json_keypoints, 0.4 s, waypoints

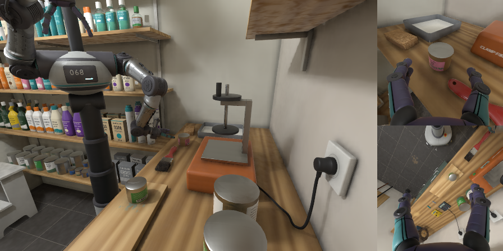R 358 0 1395, 0 0 -100, 0 100 0, 83, tips 0 -50 96, 8 49 97, -8 49 97. L 169 342 972, 8 94 -34, 100 -9 0, 80, tips 0 46 96, 8 -45 97, -8 -46 97. Camera 950 28 1300, -83 45 -32, 48 88 -2
{"right": {"points": [358.1, 0.1, 1515.3, 358.1, -51.5, 1395.3, 358.0, 51.7, 1395.4], "thumb": [0.0, -49.8, 96.1], "index": [7.6, 49.0, 96.9], "middle": [-7.6, 49.0, 96.9]}, "left": {"points": [159.0, 229.8, 1013.4, 218.6, 337.8, 972.2, 118.5, 346.4, 972.3], "thumb": [0.0, 46.3, 95.9], "index": [7.6, -45.3, 96.7], "middle": [-7.6, -45.5, 97.0]}}

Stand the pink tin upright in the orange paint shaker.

{"right": {"points": [358.1, 0.4, 1515.4, 358.1, -51.2, 1395.4, 358.0, 52.0, 1395.4]}, "left": {"points": [160.6, 257.4, 998.0, 219.2, 365.5, 956.7, 121.5, 374.0, 956.8], "thumb": [0.0, 44.3, 95.9], "index": [7.6, -43.3, 96.7], "middle": [-7.6, -44.0, 97.0]}}
